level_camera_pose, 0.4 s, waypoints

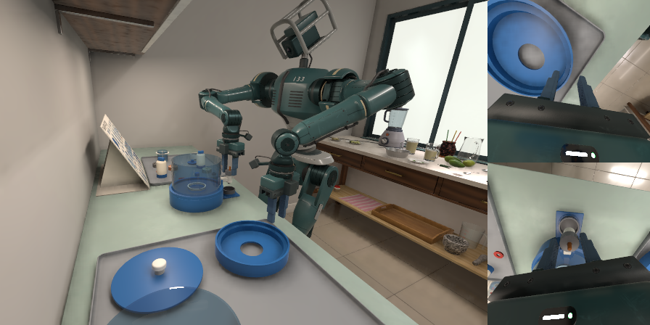R -40 302 894, 0 100 0, 75 0 -67, 42. L 110 322 589, 0 100 0, 74 0 67, 36. Base. Camera 407, 2 28 96, 100 -6 0
R490576474500600500575500433042 L528581397500600500574500567036 B500500500

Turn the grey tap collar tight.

R490576474500600500575500434002
